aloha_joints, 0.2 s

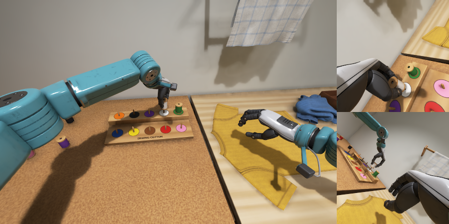R joints 108 82 -116 121 -20 -7 101, 545 -260 897, 49 33 -81, 67 46 59, 24, tips 15 27 124, 21 66 125, 4 66 125. L joints 98 10 -82 62 59 -64 40, 698 21 893, 1 -1 -100, -96 27 -1, 22, tips 15 -27 124, 21 -65 126, 4 -62 124. Torso joints 196. Base. Head 0 40. Camera 202 0 1258, 76 0 -64, 0 -100 0
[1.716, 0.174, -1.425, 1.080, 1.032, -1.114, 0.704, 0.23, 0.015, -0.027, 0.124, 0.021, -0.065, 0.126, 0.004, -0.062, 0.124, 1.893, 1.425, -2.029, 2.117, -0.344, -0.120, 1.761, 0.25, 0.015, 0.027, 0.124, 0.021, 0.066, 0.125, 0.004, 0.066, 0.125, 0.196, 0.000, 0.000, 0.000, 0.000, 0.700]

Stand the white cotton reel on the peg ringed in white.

[1.698, 0.174, -1.430, 1.079, 1.017, -1.099, 0.710, 0.07, 0.016, -0.040, 0.121, 0.020, -0.054, 0.123, 0.004, -0.061, 0.124, 1.894, 1.425, -2.029, 2.117, -0.344, -0.120, 1.761, 0.25, 0.015, 0.027, 0.124, 0.021, 0.067, 0.125, 0.004, 0.066, 0.125, 0.196, 0.000, 0.000, 0.000, 0.001, 0.700]
